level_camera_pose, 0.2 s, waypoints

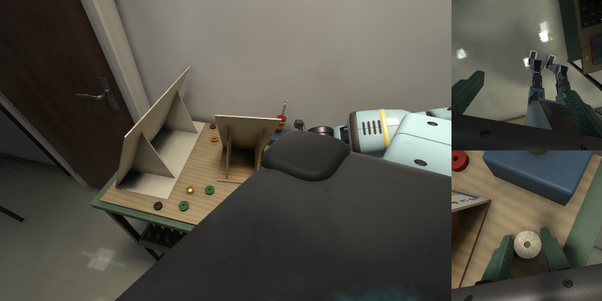R 223 527 483, -20 84 50, 93 -1 38, 37. L -311 167 -113, 0 100 0, 70 0 72, 110. Base. Head -46 46. Camera 556, 0 71 70, 100 0 0
R556632371480584550593499538037 L422542222500600500570500572110 B500500500 E500500

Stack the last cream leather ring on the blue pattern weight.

R556632371480585550593499538030
